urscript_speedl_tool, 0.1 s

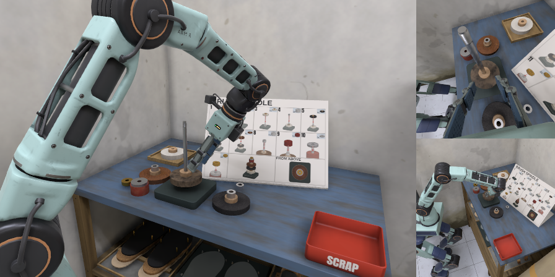R -24 322 759, -47 84 26, 48 -1 88, 55. Base. Camera 443, 0 31 95, 100 0 0

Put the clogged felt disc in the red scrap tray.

speedl(in_tool([0.019, -0.002, 0.041, 0.00, 0.00, 0.00]), a=5)
rq_move(153)
set_base([0.000, 0.000, 0.00])
